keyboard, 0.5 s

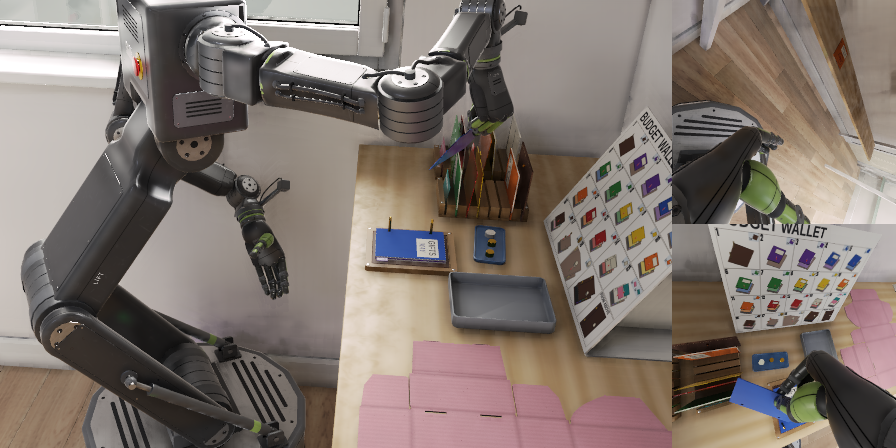R 274 603 1378, -28 86 43, 59 51 -63, 0, tips 15 41 124, 16 53 126, 6 45 63, -10 42 56, -22 41 51. L -112 1008 1490, 2 8 -100, -54 -84 -7, 96, tips 15 12 123, 21 -106 124, 4 -106 125, -13 -107 122, -28 -104 102. Base. Camera 1616, 2 51 86, 100 -3 0

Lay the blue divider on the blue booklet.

R> a36 f15 s50 i9 e16 j9
